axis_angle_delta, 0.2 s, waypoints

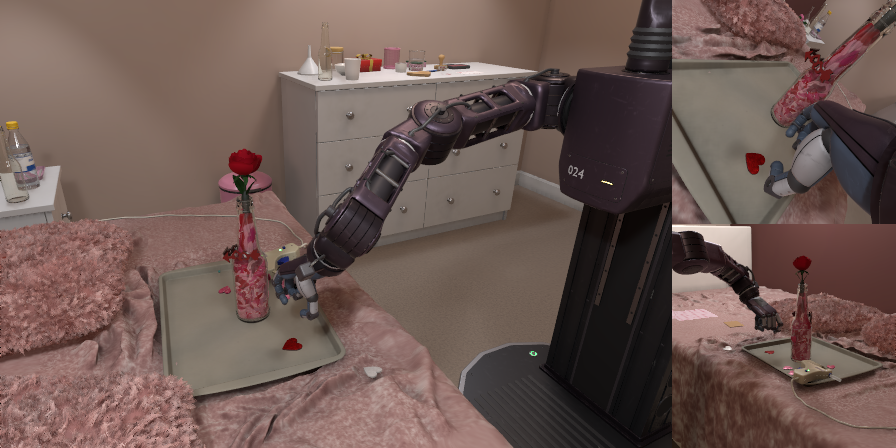R 649 -81 66, 9 1 -100, 32 -95 2, 22, tips 14 15 91, 13 63 92, 5 37 62, -9 34 55, -18 33 50. Camera 861 524 514, -39 -82 -42, -91 42 1

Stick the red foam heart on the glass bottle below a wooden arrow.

position: 0.0 0.1 0.0; rotation: -0.21 0.12 0.97 0.7; gripper: 2.2; thumb: 0.0 0.0 0.1; middle: 0.0 0.0 0.0; ring: 0.0 0.0 0.0; little: 0.1 0.0 -0.1
